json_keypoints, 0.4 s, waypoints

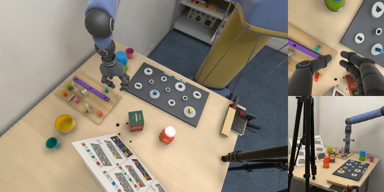R 515 -759 101, -1 9 -100, -15 98 9, 23, tips 0 -24 177, 15 22 178, -15 22 178. Base. Camera 930 -578 783, -49 -4 -87, -20 98 7
{"arm": {"points": [515.7, -770.3, 220.8, 518.0, -780.3, 99.3, 511.4, -737.6, 103.4], "thumb": [0.0, -23.8, 176.8], "index": [15.2, 22.4, 177.8], "middle": [-15.2, 21.9, 178.2]}, "base": [0.0, 0.0, 0.000]}

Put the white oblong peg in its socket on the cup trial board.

{"arm": {"points": [533.3, -817.7, 222.2, 540.5, -826.0, 100.7, 514.1, -792.0, 104.5], "thumb": [0.0, -23.9, 176.7], "index": [15.2, 22.2, 178.6], "middle": [-15.2, 22.5, 178.7]}}
